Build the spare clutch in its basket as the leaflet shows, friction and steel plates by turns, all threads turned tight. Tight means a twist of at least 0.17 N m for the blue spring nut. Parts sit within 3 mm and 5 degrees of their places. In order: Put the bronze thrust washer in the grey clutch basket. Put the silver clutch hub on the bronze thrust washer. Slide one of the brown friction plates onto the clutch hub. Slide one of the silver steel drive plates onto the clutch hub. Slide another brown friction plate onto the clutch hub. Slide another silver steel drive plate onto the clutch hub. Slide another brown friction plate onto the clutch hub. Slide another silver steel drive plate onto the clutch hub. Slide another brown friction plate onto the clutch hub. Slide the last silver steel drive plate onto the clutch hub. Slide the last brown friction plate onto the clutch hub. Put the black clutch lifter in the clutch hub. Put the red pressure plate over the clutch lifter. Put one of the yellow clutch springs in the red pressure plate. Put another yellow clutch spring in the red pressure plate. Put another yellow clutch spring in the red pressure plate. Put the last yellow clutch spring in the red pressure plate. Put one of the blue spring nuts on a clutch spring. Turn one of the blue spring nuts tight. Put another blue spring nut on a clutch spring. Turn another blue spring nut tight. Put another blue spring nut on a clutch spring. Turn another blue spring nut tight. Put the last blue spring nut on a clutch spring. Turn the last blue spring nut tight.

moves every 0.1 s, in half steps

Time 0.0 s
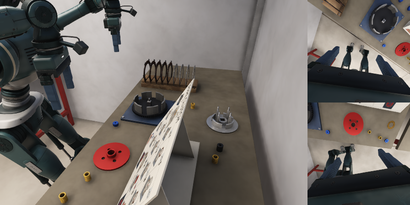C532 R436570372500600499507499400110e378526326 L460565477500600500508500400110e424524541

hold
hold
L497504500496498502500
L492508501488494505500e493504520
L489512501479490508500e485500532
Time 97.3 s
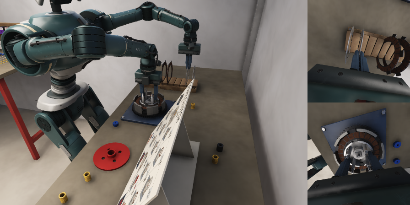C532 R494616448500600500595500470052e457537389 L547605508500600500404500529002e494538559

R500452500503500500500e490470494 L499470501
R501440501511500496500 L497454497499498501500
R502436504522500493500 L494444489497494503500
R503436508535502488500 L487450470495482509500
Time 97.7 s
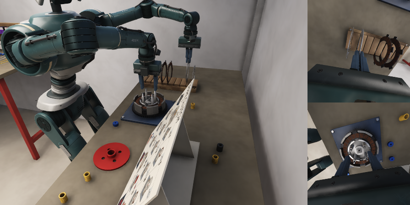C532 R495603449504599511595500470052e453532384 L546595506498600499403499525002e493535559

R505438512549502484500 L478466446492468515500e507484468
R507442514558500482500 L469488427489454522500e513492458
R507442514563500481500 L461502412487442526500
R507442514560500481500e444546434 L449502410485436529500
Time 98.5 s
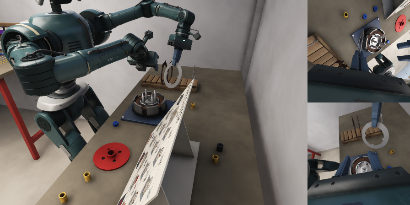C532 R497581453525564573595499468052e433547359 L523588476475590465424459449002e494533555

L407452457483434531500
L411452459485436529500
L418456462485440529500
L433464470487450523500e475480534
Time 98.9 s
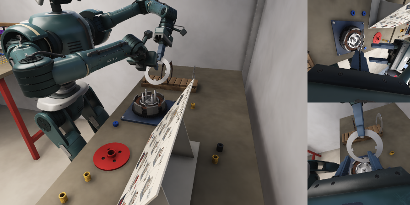C532 R497581454525563573595499468052e432548358 L505578467478580444464440429002e489530566

L455476479491466516500
L475486489494480510500
L490494496
hold
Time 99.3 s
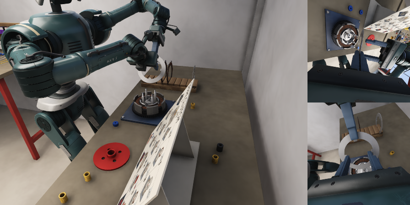C532 R497581454525563573595499468052e432548358 L500576465481576438477435427002e486528569

hold
hold
R502504504
R505506510
R507512514500498500500
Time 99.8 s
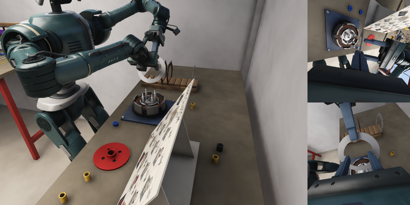C532 R497582455525563573595499469052e433548359 L500576465481576438477435427002e486528569

R505512515
R504510514
R503506508
R503504503
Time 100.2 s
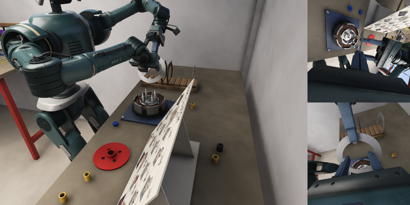C532 R498584457524563574595499469052e436549360 L500576465481576438477435427002e486528569

hold
hold
hold
R499500501500500500513
hold
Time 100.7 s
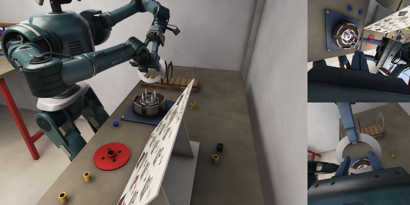C532 R498584457524563574595499469057e436550361 L500576465481576438477436427002e486528569

hold
hold
hold
L500500500500500500515
hold
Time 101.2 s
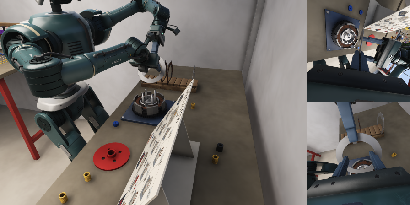C532 R498584458524563574595499469061e436550361 L500576465481576438477436427007e486528569

hold
hold
R499500499 L502496504
R498504496 L504488511
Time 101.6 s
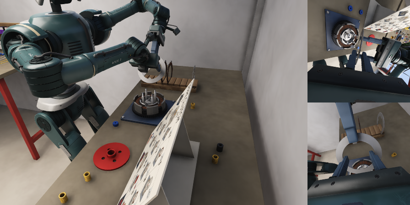C532 R498584457524563574595499469061e436550361 L500575465481576439477436427017e486528569

R497512492494502500500 L507482522503508497500
R495520488486502504500 L509484538505518491500
R495528485472500510500e518462519 L513494549508532485500
R493538483456498517500 L513510557511550478500e499502504
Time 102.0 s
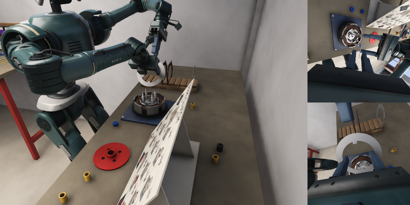C532 R497588455522572566595499469061e437546362 L502572472478580444464440429017e484529572

R493542483443498519500 L515524561514560472500e503500497
R493542481437498519500 L515532561517564469500e504502496
R493542478436500521500 L514536563517566469500e504504496
R493540478440500519500 L517532563517568469500
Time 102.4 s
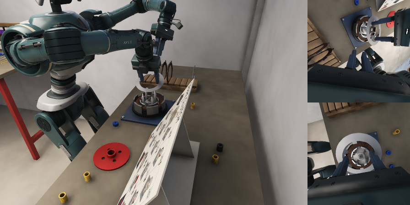C532 R496598451509595528595500470061e448533376 L505579485475590465423459450017e485529571

R492544482450500517500 L517532563517568469500
R493550486465500512500 L518532561517568469500
R497554492479500506500 L521532561517566469500e492502512
R497556497 L521532561517566469500e488500516
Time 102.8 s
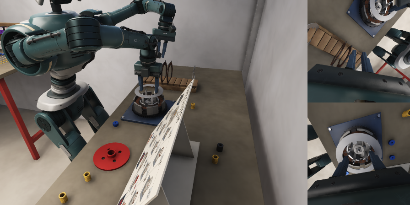C532 R494609448500600501595500470061e455532388 L509586499485598487402484492017e484531573

R497550500499498501500 L522532562514560472500
R499536501 L522534565511548478500
R501524501500500500500 L519540563508532485500
R501514501 L515544553504516493500
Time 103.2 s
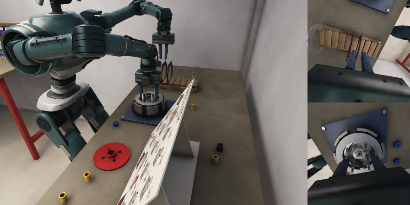C532 R494617448499600500596501470061e457537389 L513593513499600499404499527017e480534580

L509544535
L504542517
L502534504
L500524500
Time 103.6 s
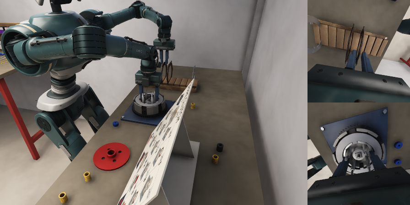C532 R494618448499600500595501470061e457538389 L515602518500600500404500529017e479539583

L500512500
L500504500
hold
hold
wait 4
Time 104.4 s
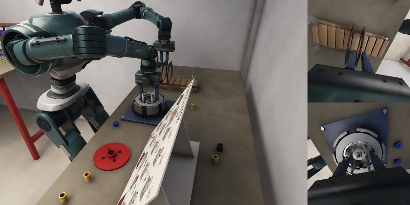C532 R494618448499600500595501470061e457537389 L515604518500600500404500529017e479539583

R500500500500500500490 L500498500500500500483
hold
hold
hold
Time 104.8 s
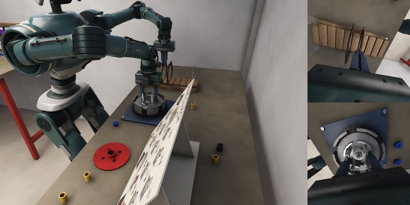C532 R494618448499600500595501470051e457537389 L515603518500600500404500529004e479539583

hold
hold
R500494500 L501500499501500499500
R500484500 L500500497
R500466500503500500500 L498500496505500497500
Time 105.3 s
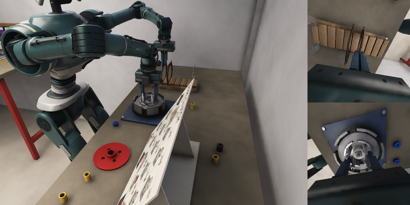C532 R494616448499600500595501470051e457537389 L515603518500600500404500529003e479539583

R500448500506502500500 L495498490511500496500e513480479
R500436503511508499500 L495494485515502495500e521476468
R500432506525514498500 L491488476518502495500
R502436507540524498500e462498440 L491478476518500495500
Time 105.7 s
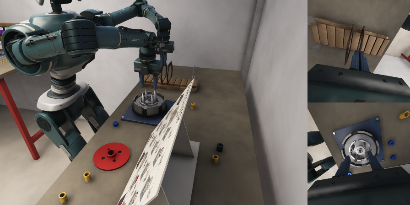C532 R495602449501599514593504463051e453533383 L514602515503599512404500529003e483535577

R504442511554530497500e453510429 L492462479512500495500
R504444517559534496500 L493452481504492501500
R505446515562536496500 L493450478496482507500
R508446512561534495500 L488454465489468512500
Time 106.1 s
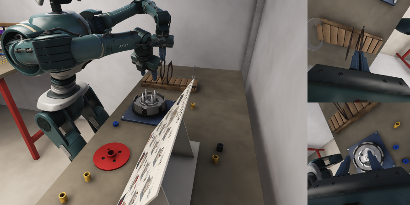C532 R496590452512584553581522446051e442537368 L512592510500599514402497520003e485531572

R508448509556532497500 L481464449484454518500
R505456510545526497500 L478474440481444521500
R505470507531516498500 L478478435479438524500e509494481
R502484504520508499500 L479478433479436524500
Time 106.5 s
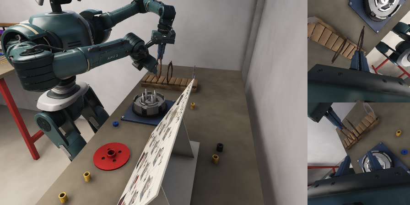C532 R497581454524564573573537443051e433545359 L508586497481598495404481479003e487529568

L479478430479436524500
R500500500 L479478430477436525500
L482476430477438525500
L483476432479438524500e498500506
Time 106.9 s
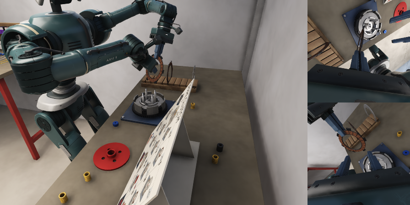C532 R497581454525563574573538443051e432546358 L503581482472591468428459444003e488530567

R500500500 L484476430479436524500e496496504
L486476434479438524500e495500509
L489478440480444522500e495500509
L490482451484454518500
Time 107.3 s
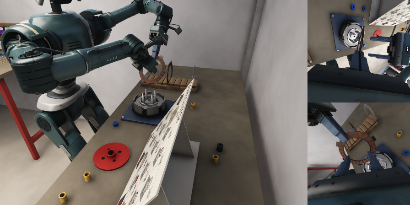C532 R497581454525563574573538443051e432546358 L501577468477580444466440428003e487530568

L492486466489468512500
L497492482495482506500
hold
L500500500497500500500
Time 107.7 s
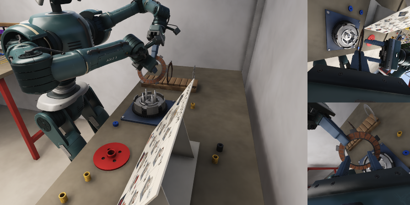C532 R497581454525563574573538443051e432546358 L500575464481577439477436427003e487529569

hold
L500500500500500500500
hold
hold
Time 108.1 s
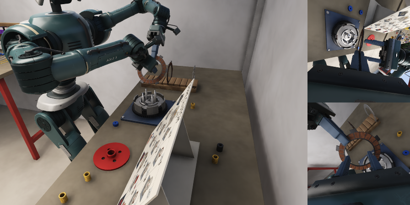C532 R497581454525563574573538443051e432546358 L500575464481577439477436427003e487529569

R502504504499500499500
R503508508
R505512512499498499500e510496506
R507514514499498499500
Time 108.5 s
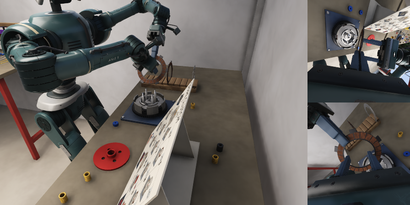C532 R498583456525563573574537443051e434546359 L500575464481577439477436427003e487529569

R506512511
R503508508
hold
R500502500
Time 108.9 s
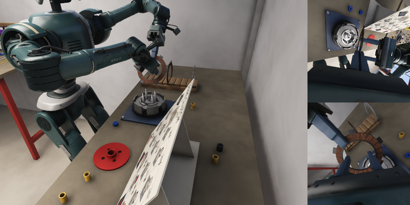C532 R498584457525564573574537443051e435546361 L500575464481577439477436427003e487529569

hold
hold
R500500500500500497527
R501500499
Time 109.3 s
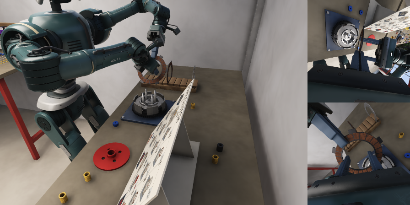C532 R498584457525563573574536443057e435546360 L500575464481577439477436427003e487529569

hold
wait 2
R500500500
hold
hold
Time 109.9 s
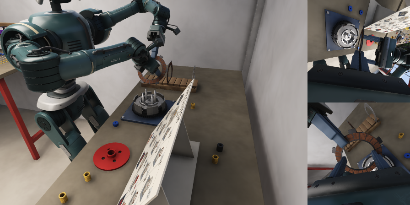C532 R498584457525563573574536443074e435546360 L500575464481577439477436427003e487529569

L499500501500500500514
hold
hold
hold
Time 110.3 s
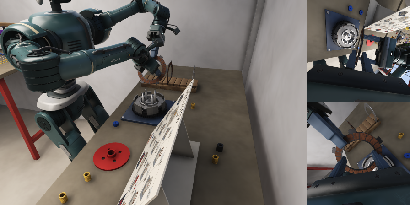C532 R498584457525563573574536443074e435546360 L500575465481577439477436427017e487529569

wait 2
R499502499 L501496501
R498504496 L503488508
R497512492494496500500 L511484518501506499500
R494520489485490502500 L522486530502514494500
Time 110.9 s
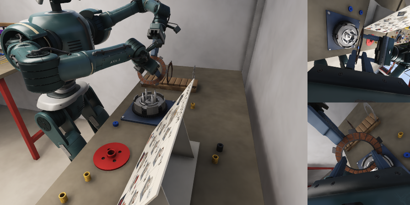C532 R498586456525564572575535444074e435546360 L501573466480577439475436427017e486529570

R492530488469484502500 L539496540506526487500
R492536485455476503500 L554512548509540481500
R492540485444470503500e546450551 L563526550513552477500
R492540482437466505500e551444566 L570534551515558474500e519506466
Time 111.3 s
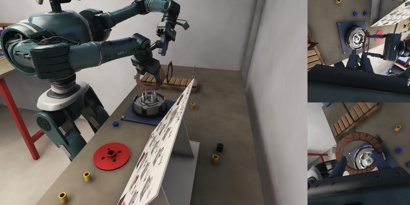C532 R496593453513584552583520448074e442540367 L512575476475583451448446434017e488532568

R492536482437466505500e551450575 L575538551515562471500e522500458
R492536482439468505500e549458578 L577540552515562471500
R493540483446472503500 L577542552515562471500
R496546486459480501500 L580540552515562471500
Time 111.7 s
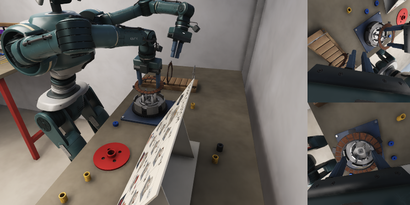C532 R495602449502599512593503465074e452531383 L528584488476593472414466461017e492533560

R497554492475488502500 L581538550515562471500
R497558495489494501500 L581538550515562471500
R499554499497498500500 L578538548515560471500
R499544501 L575540545514556472500e507508480
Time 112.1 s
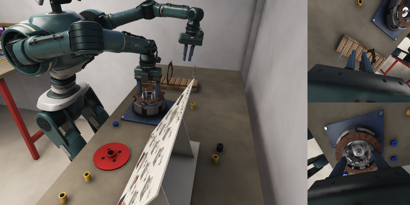C532 R494614448501600500595499470074e456535388 L545592499487599492401487502017e495536553

R500530500 L563538537511548475500e506508487
R500514500 L547538528507536483500e504510493
R499506501 L529538515505522488500e503514497
L513536506
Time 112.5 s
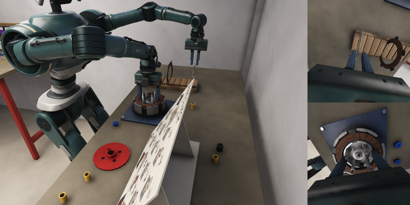C532 R494618448501600500595499470074e457538389 L555600505499600500404499528017e496539551

L503530500
L500520500
L500510500
hold
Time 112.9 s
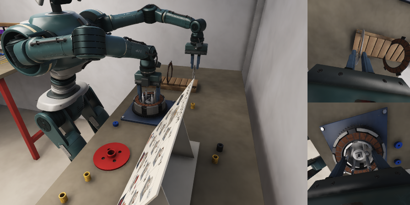C532 R494618448501600500595499470074e457538389 L556605505500600500404500529017e497541551

hold
hold
R501498499500500500490 L500500500500500500483
R501498499500500500490
R500500500500500500490
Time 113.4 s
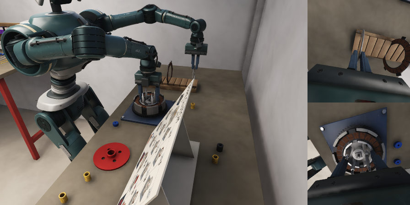C532 R494618448501600500595499470064e457538389 L556605505500600500404500529005e497541551

R499500501500500500488
hold
R500500500
hold
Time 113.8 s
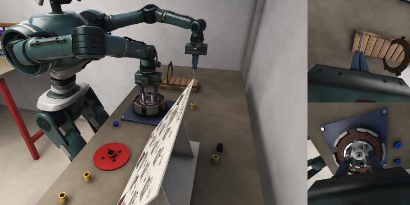C532 R494618448501600500595499470052e457538389 L555605505500600500404500529002e497541551

hold
R500496500e499490501
R500486500 L500498500
R500470500 L499488499
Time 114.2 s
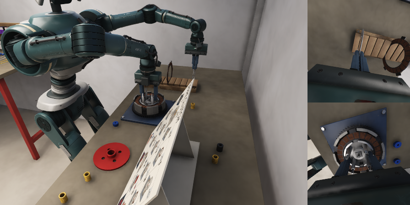C532 R494617448501600500595499470052e456536389 L555605505500600500404500529002e497541551

R501454499503500500500 L497470500
R501440501510500498500 L496454496499498501500
R502434507519500493500 L492442491497494503500
R503434508535500488500e461490441 L483450471496482507500
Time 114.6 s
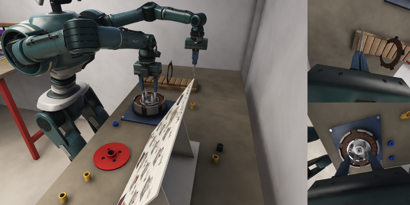C532 R494605449503600507595499470052e453532384 L555596505499600499404499527002e496538551

R505440512549500484500e450508424 L469468448494466516500
R507442514558502482500e443528417 L453488426490452523500
R508442515563502481500 L444502413486442528500e506506476
R507442514560500481500 L432500413485438529500e501504493
